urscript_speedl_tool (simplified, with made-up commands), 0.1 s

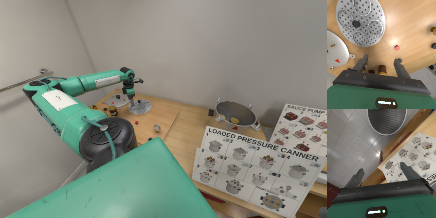R 371 309 -24, 0 100 0, -54 0 84, 110. L -238 489 639, -7 100 -4, 41 -1 -91, 77. Base. Head 57 41. Camera 1455, 0 66 75, 100 0 0

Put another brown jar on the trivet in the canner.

right: speedl(in_tool([0.000, 0.000, 0.000, 0.00, 0.00, 0.00]), a=5)
right: rq_move(0)
left: speedl(in_tool([-0.193, -0.131, 0.062, 0.00, -0.13, 0.00]), a=5)
left: rq_move(76)
set_base([0.000, 0.000, 0.00])
set_head([0.00, 0.00])
